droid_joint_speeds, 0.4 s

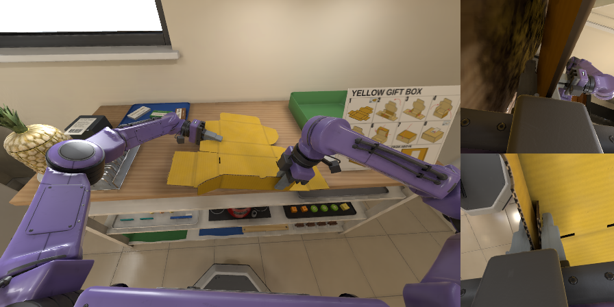R joints 90 61 104 126 -42 -106 8, 393 -145 72, -1 26 -97, 100 4 0, 14. L joints 98 28 56 57 40 -88 11, 601 66 58, -18 -95 -25, 0 -25 97, 6. Torso joints 584. Base. Head 2 48. Camera 129 2 498, 67 2 -74, 3 -100 0

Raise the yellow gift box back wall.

[0.06, -0.22, -0.12, -0.09, -0.10, -0.08, 0.17, 0.92, 0.02, 0.03, 0.10, -0.03, -0.12, 0.01, -0.61, 1.00, 0.000, 0.000, 0.000, 0.000, 0.00, 0.00]
